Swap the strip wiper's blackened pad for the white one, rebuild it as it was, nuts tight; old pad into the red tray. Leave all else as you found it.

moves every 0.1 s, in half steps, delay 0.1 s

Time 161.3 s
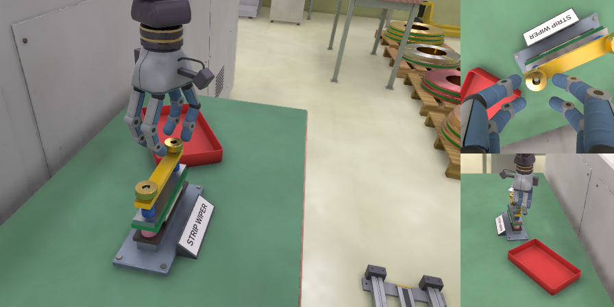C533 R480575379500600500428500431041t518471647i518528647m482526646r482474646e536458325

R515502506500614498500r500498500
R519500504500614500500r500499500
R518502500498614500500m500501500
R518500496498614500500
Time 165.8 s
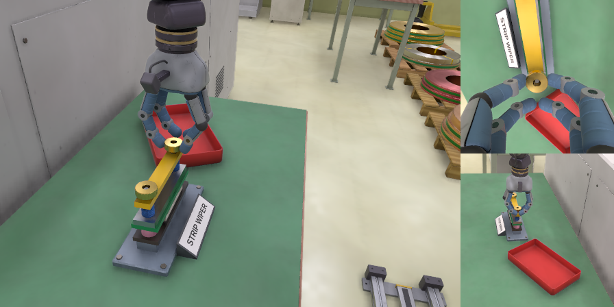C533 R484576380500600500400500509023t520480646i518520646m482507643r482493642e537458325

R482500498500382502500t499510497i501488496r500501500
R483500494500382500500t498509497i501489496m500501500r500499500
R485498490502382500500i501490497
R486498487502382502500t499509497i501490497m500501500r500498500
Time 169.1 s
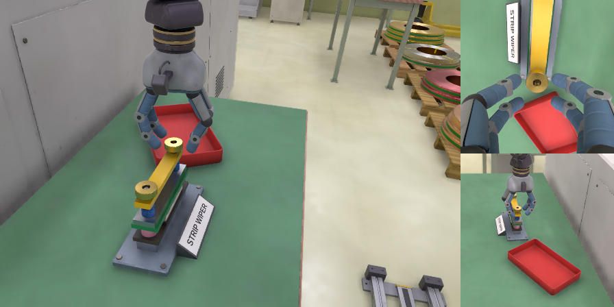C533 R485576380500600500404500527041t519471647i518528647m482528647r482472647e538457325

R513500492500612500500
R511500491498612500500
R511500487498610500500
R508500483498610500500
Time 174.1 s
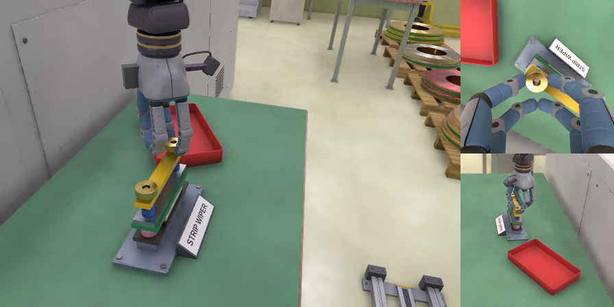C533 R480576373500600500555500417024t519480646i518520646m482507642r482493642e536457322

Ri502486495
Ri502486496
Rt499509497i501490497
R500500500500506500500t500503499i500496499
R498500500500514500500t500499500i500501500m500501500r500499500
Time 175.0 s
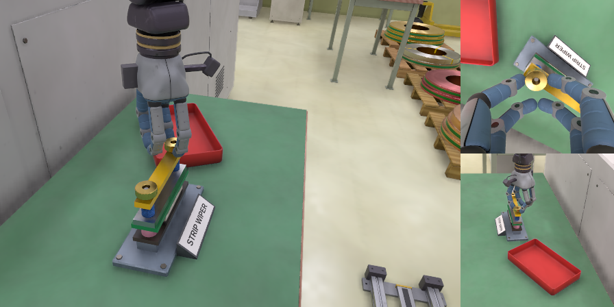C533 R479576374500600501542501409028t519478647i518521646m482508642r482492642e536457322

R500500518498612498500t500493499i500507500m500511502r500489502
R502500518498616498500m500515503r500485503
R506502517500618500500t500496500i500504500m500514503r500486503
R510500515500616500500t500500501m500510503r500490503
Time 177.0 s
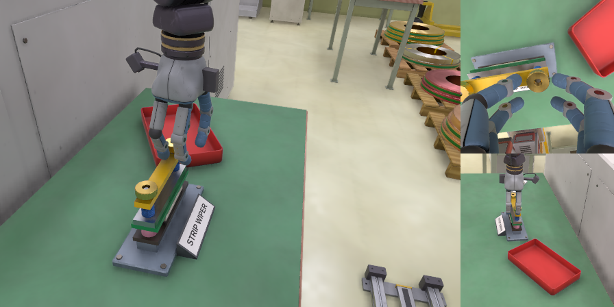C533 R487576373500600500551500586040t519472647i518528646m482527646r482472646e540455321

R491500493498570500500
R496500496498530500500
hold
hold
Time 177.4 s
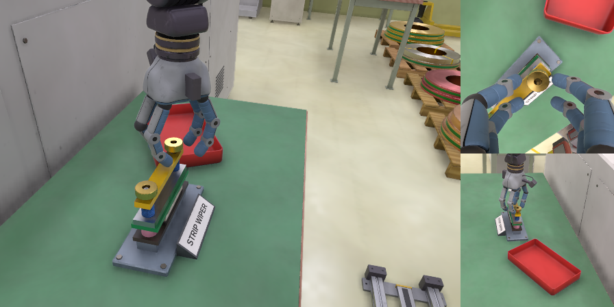C533 R486576372500600500582500558040t519472647i518528646m482527646r482472646e540455321

Rt500503499i500499500m500499500r500501500
Rt500506499i500495500m500496500r500505500
Ri500492500r500508500
Rt500504500i500496500m500496500r500504500
Rt500504500i500496500m500496500r500505500
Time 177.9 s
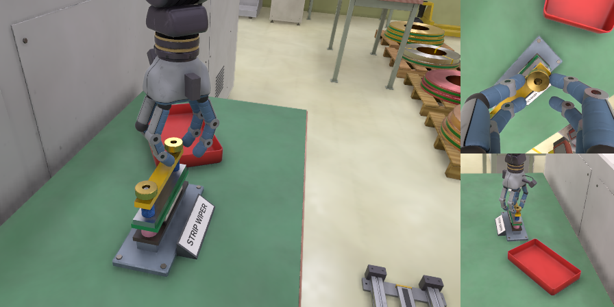C533 R486576372500600500581500558030t519477646i518523646m482524646r482477646e540455321

Rt500504500i500501500m500496500r500504500
Rm500496500
Rt500501500i500497500m500498500
Rt500505498i500490497m500493497r500507497
Rt500509497i500483495m500488496r500513495
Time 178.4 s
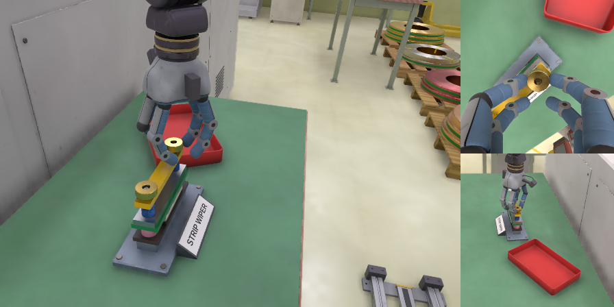C533 R486576372500600500581500558027t519480646i518523647m482519646r482482646e540455321

R500500500500498500500t500511496i500483494m500487495r500513494
R502500502500490500500t500512496i500482494m500489496r500510496
R502500502502478500500m500494498
R505500505502460500500r500503500
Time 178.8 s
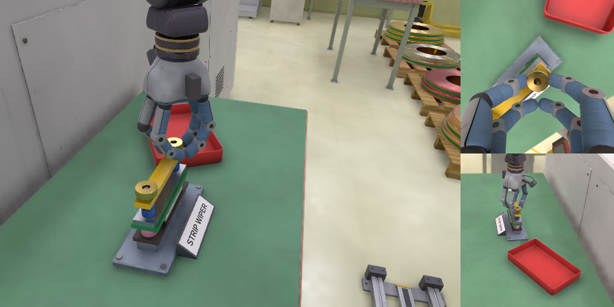C533 R486576372500600500579500562024t519481646i518521646m482507642r482494641e540455321

R507500507500440500500
R507500511500414500500
R508500513500392500500t499510496i500485495m500499500r500501500
R508500515500382500500t498509497i500488496m500501500r500499500
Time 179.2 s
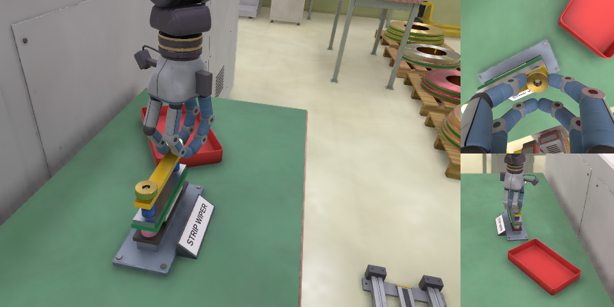C533 R487576374500600500550500586023t520481646i518521646m482507642r482494642e540455322

R502500518500380500500t498508498i500489497m500502501r500498501
R498500518502380500500t499507498m500502501r500497501
R496500517502380500500i501490497m500502501
R490500515500380500500m500502501r500497501
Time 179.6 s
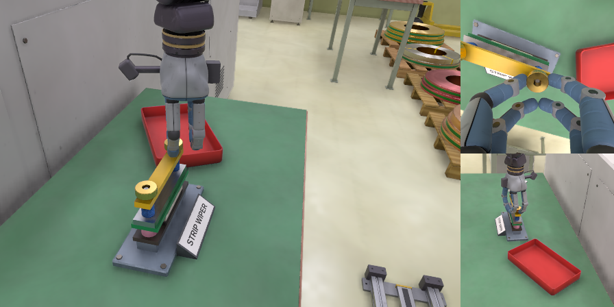C533 R487576377500600500471500596025t519480647i518521646m482509643r482492643e540456323

R489500513500380500500t499506498i501492498m500503501r500497501
R485500510500380502500t499505498i501494498m500504501r500496501
R483500508502378502500i501494498
R483500506502380500500t499507498i501492498m500501500r500500501
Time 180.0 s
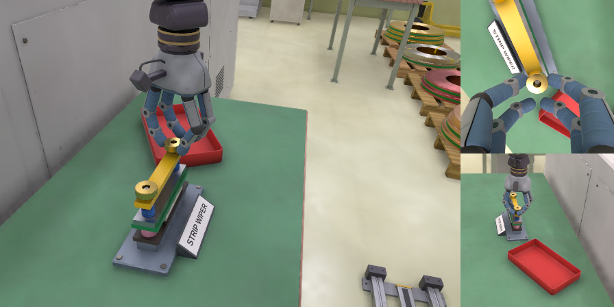C533 R485576380500600500406500533025t519480647i518521646m482512644r482489644e538457326

R482500500502380500500t499509497i501491497m500498499r500502499
R481498496502380500500t499511496i501488496m500494498r500506498
R483500492500380500500t499512496i501487496m500494498r500506498
R485500490500380502500i501486496
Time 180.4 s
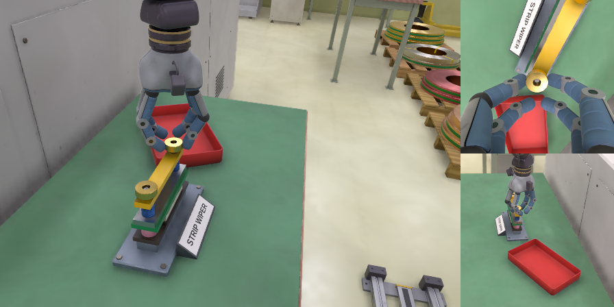C533 R481576379501600500413500452024t519480647i518520646m482510643r482491643e536458326

R484500488500380502500i501486496m500497499r500503499
R490498483502380502500t499509497i501489497m500501501r500499501
R490500483502380502500t499509497i501491497m500502501r500498501
R498500480502380500500t499508497i501493498m500504501r500496501
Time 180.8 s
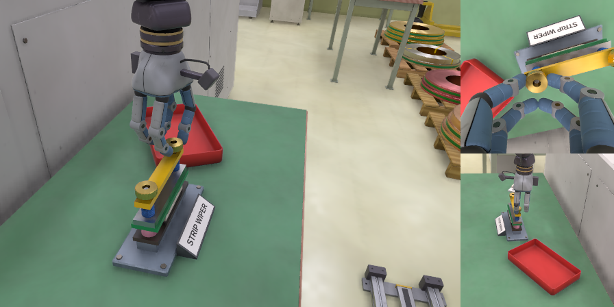C533 R479576377500600500477500403024t519480647i518520647m482508643r482493643e535458324

R500500482502384500500t499507498i501495499m500505502r500495502
R502500484500404500500t500506499i501496499m500505502r500495502
R505500489500428500500t500507498i501494498m500502501r500498501
R503500494500460500500t500508497i501492497m500499499r500501499
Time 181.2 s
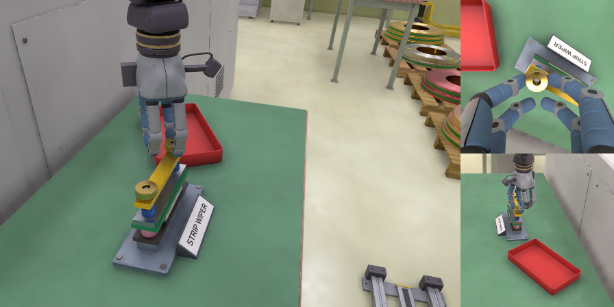C533 R479576374500600500548500412025t519480647i518521647m482513645r482488645e536457322

Rt500507498i501493498m500500499r500500499
R500500498t499506498i501495499m500501500r500499500
Rt499507497i501493498m500500501r500499500
Rt499506498i501494498m500499500r500501500
R500500500500506500500t500502499i500498499
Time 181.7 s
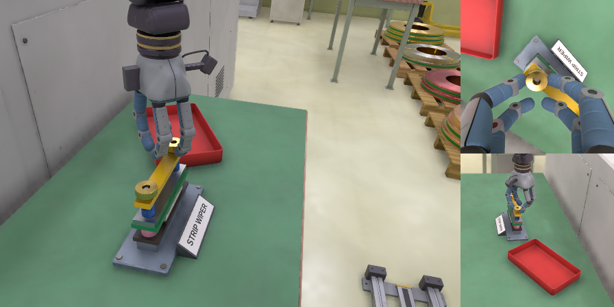C533 R480576373500600500558500418025t519480647i518521647m482513645r482488644e536457322

R498500500500514500500t501500500i500501500m500500499r500501500
R498500502500528500500t501499500m500501500r500499500
R497500506500546500500i500501500m500502500r500498500
R497500512498574500500t500499500i500502500m500502500r500497500
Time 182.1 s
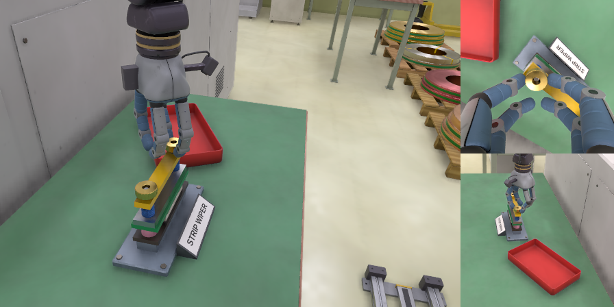C533 R479576374500600500546500411028t519477647i518521647m482513644r482489644e536457323

R498500516498600500500t500498500i500504500m500504500r500496500
R500500516498614500500t499494499i500507500m500509501r500490501
R502500516500616500500m500511502r500488502
R506500517500616500500t499497500i500503500m500510502r500489502
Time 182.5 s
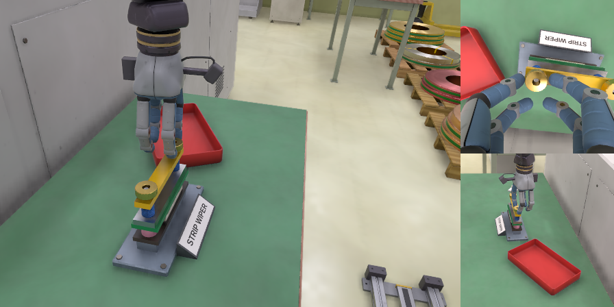C533 R479576377500600500479500402036t519474647i518526647m482519644r482482645e535458324

R510500517498618500500m500507502r500492502
R514500513498618500500m500504501
R515500510498616498500
R517500506500616498500
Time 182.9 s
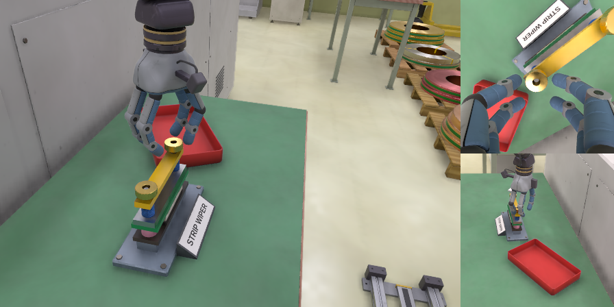C533 R481576380500600500414500449040t518472647i518528647m482527647r482473647e536458326

R517502504500618500500m500501500
R518500498500618500500
R518500496498616500500
R515500492498616500500
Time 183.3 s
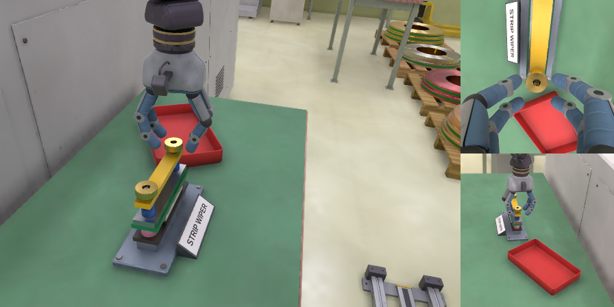C533 R485576380500600500404500528040t518472647i518528647m482528647r482473647e538457325

R513500490498618500500
R511500487500618500500
R508500485500616500500
R506500481498616500500
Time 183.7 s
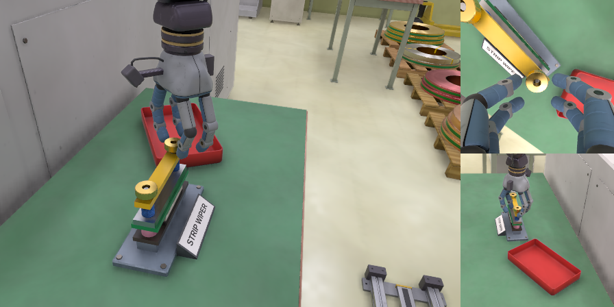C533 R487576378500600500455499589040t518472647i518528647m482528647r482473647e540456323

R502500484498616500500
R498500482498618498500
R494502483498618498500
R492500485500618500500
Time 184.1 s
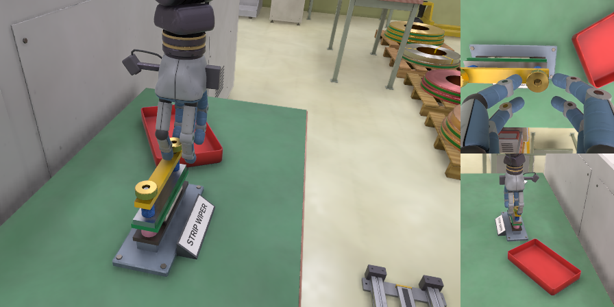C533 R487576374500600500534500594040t518472647i518528647m482528647r482473647e540455322

R490500487500608500500
R493500493500570500500
R496500498500530500500
hold
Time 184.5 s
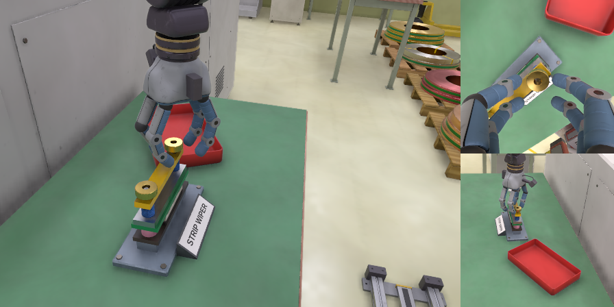C533 R486576372500600500582500557040t518472647i518528647m482528647r482473647e540455321

R500500500
Rt500503500i500498500m500498500r500502500
Rt500506500i500495500m500495500r500505500
Ri500495500
Rt500506500i500495500m500495500r500505500
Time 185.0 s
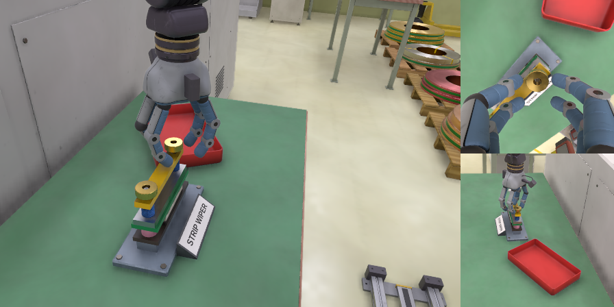C533 R486576372500600500583500556034t518476647i518526647m482525647r482475647e540455321

Rt500505500i500495500m500495500r500505500
Ri500495500m500495500r500505500
Rt500504499i500496499m500496499r500504499
Rt500508497i500490497m500491497r500509497
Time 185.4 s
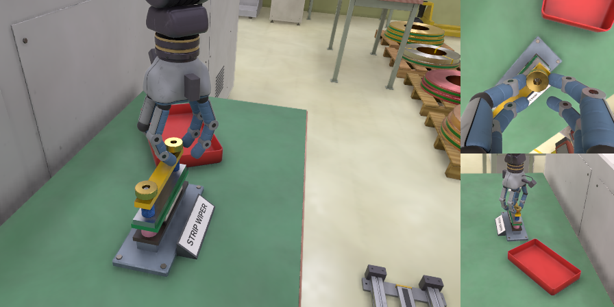C533 R486576372500600500583500556026t518480647i518522647m482520647r482481647e540455321

R500500500500498500500t500512495i500484494m500487495r500513494
R500500500500490500500t500510496i500486495m500490496r500510496
R502500502500478500500t500512496i500484495m500493498r500507498
R505500505500460500500t500510497i500485495m500498500r500502500
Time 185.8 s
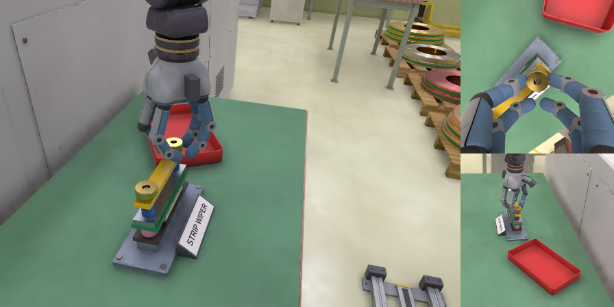C533 R486576372500600500580500560024t518481647i518521647m482508642r482492642e540455321

R507498507500440500500i500486496m500501501r500500501
R507498511500416500500t500508497i500489496m500503501r500497501
R508500513500400500500t499507498i500491498m500505502r500495502
R508500513500392500500t499506498i500493498m500506502r500494502
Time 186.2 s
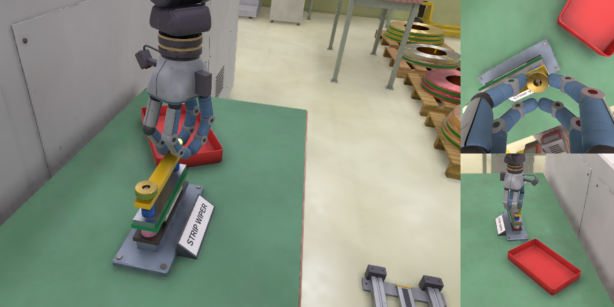C533 R487576374500600500545500589024t519481647i518521647m482509643r482492643e540455322

R504500516502390500500t499505499i500494499m500506502r500494502
R500500516502390500500t499504499i500494499
R498500516500390500500t499505499
R494500515500392500500i501493498r500499500
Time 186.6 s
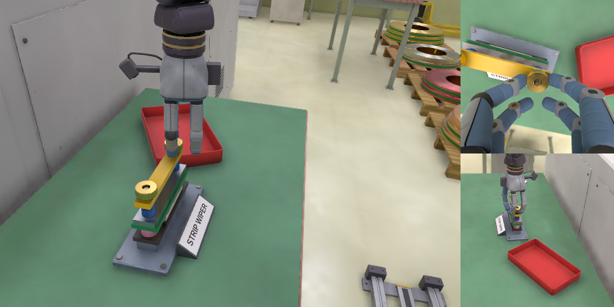C533 R487576377500600500471500596026t519480647i518522647m482515645r482486645e540456324

R491500513502392500500i501493498
R487500512502390500500t500505498i501494498
R485500510500390500500i501494498
R485500508500390500500i501495498m500501500
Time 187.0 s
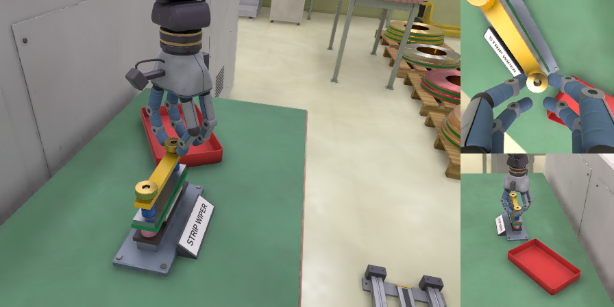C533 R485576379500600500413500549025t519480647i518521647m482516645r482485645e538457325

R484500504500392502500t499507498i501493498m500499500r500501500
R482500498502390502500t499509497i501489496m500495498r500505498
R482498498502390502500t499511497i501487496m500493498r500507498
R483500494502390500500i501488496
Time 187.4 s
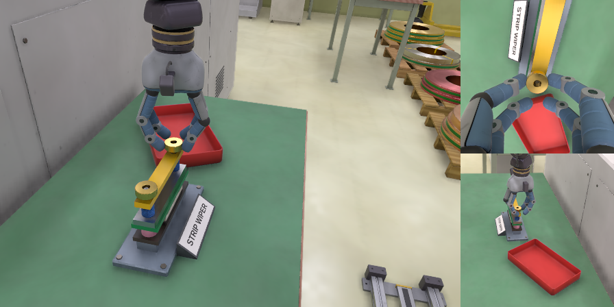C533 R482576380500600500403500475025t519480647i518521646m482514644r482487644e537458326

R485498494502392500500t500510497i501490497m500497499r500503499
R485500492502392500500t499508497i501492498m500501501r500499501
R488500485500390500500t499506498i501495499m500505502r500495502
R490500485500390502500i501495499m500506502r500494502
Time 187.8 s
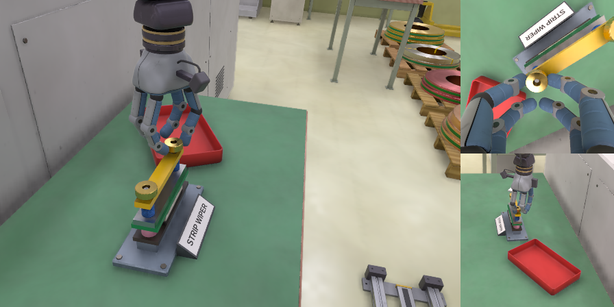C533 R480576378500600500447500415024t519480647i518520646m482510644r482491643e535458325

R494500483500390500500t499506498i501496499m500505501r500495501
R500500482500392500500t499505498i502497499m500504501r500496501
R500500482500394500500i502496499
R504500485500410502500t500507498i502493498m500499500r500501500
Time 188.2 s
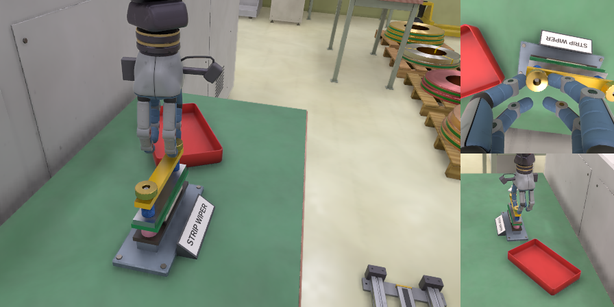C533 R479576375500600500520500402025t518479647i518521647m482516645r482485645e535457323

R503500488500432500500t500511497i502489497m500494498r500506498
R505500493500462500500t500513496i502486496m500490497r500509497
R502500496500484500500t500512496i502487496m500493497
Rt499509497i502490497m500498500r500502500
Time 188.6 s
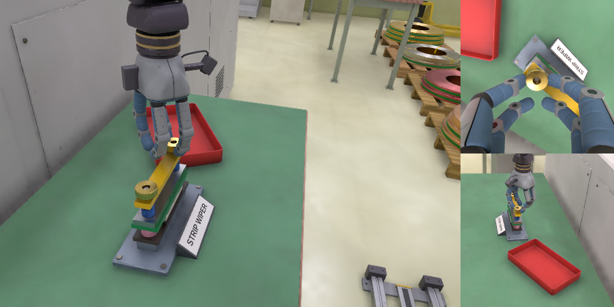C533 R480576373500600500558500418024t519480647i518520647m482510644r482491643e536457322

Rt499508497i502493497m500504501r500496501
R500500500500502500500t499505498i501495498r500496501
R500500500500508500500t500502500i500498500m500500499r500499500
R500500502500516500500t501500500i500500501m500497499r500503499
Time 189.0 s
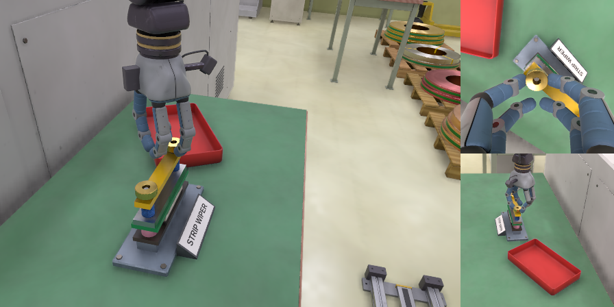C533 R479576373500600500558500419025t519480647i518521646m482512644r482489644e536457322

R498500504500528500500m500498499r500502499
R497500506500544500500t500500499i500501500
R497500510500572500500t500499500m500501500r500499500
R498500514500598500500t500497499i500503499m500503500r500497500
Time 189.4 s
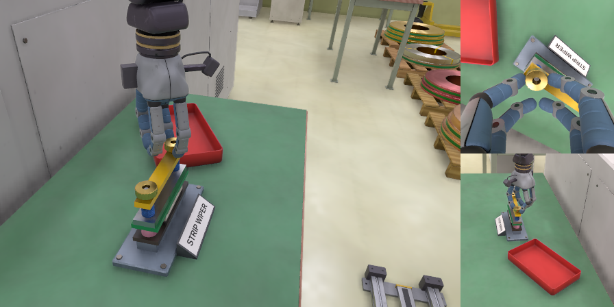C533 R479576374500600500537500407028t519478647i518522647m482510643r482491643e536457323

R500500516498610500500t500494499i500506499m500511501r500489501
R502500516498612500500t499493500i500508500m500515503r500485503
R506500517498612500500t499496500i500505500m500514503r500486503
R510502515500612498500t500499500i500502500m500509502r500490502
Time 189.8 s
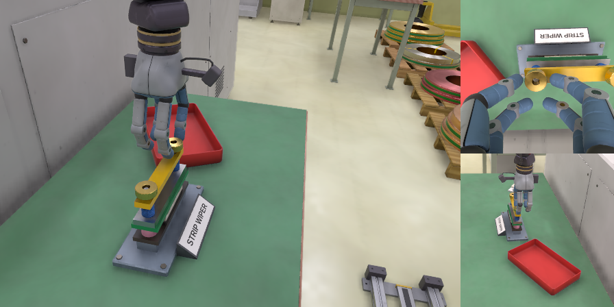C533 R479576377500600500472500404038t519472647i518526647m482518644r482483644e535458324

R512500513500612498500m500505501r500494501
R513500511498612500500t500501500
R515500508498612500500
R517500504500612500500
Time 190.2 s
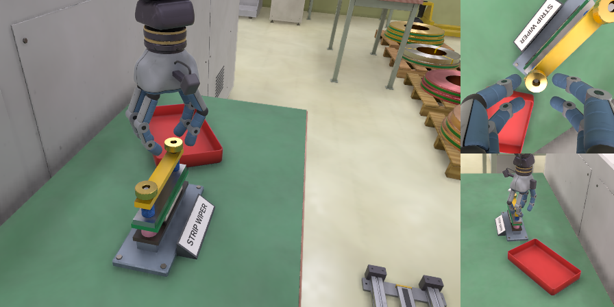C533 R482576380500600500408500461041t519472647i518528647m482527646r482473646e536458326

R516500500500612500500m500501500
R518500498500612500500
R515502494498612500500
R515500490498612500500
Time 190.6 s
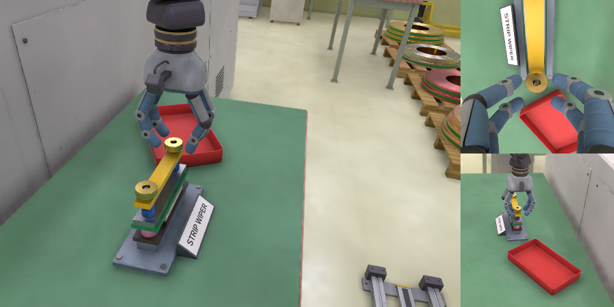C533 R485576380500600500407500538040t518472647i518528647m482528646r482472646e538457325

R513500488498614500500
R511500487500612500500
R506500485500612498500
R504500483498612498500
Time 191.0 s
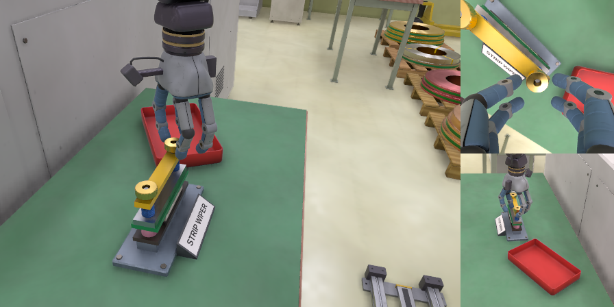C533 R487576378500600500453500588040t518472647i518528647m482528646r482472646e540456324

R500500484498612500500
R498500482500612500500
R494500485500612500500
R492500487498606500500
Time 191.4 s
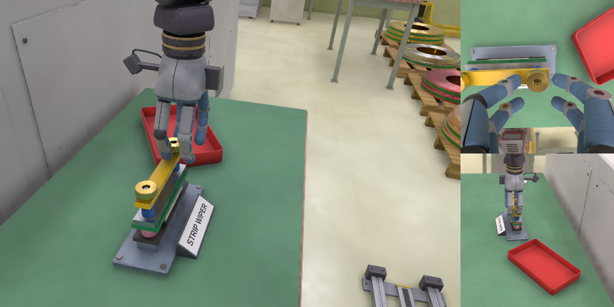C533 R487576374500600500538500593040t518472647i518528647m482528646r482472646e540455321

R493500491498570500500
hold
hold
hold
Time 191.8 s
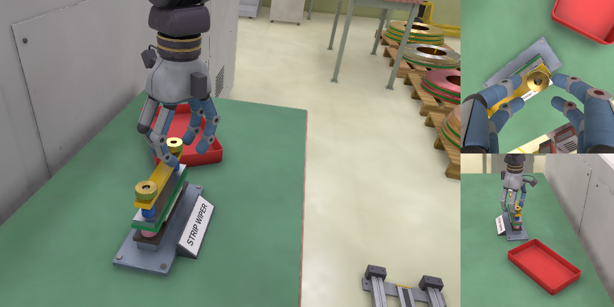C533 R486576372500600500571500570040t518472647i518528647m482528646r482472646e540455321

Rt500504500i500496500m500497500r500503500
Rt500506500i500493500m500493500r500506500
Ri500495500m500490500r500504500
Rt500506500i500495500m500495500r500504500
Rt500505500i500499500m500496500r500504500
